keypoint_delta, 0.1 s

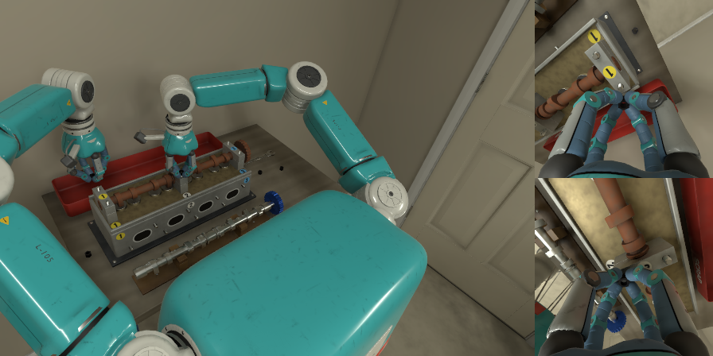R -153 565 671, -1 100 1, 51 0 86, 12, tips 0 -12 124, 12 0 123, 0 13 124, -12 0 124. L -338 536 593, -1 100 0, -61 0 -79, 9, tips 0 11 123, 11 0 122, 0 -11 123, -11 0 123. Base. Camera 732, 8 64 76, 99 -12 0

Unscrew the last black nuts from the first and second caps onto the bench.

R500500500508501510492501491t500504498i496500498m500494497r504500498 L492500500502499512499499489t500490495i486500492m500514492r515500492 B500500500
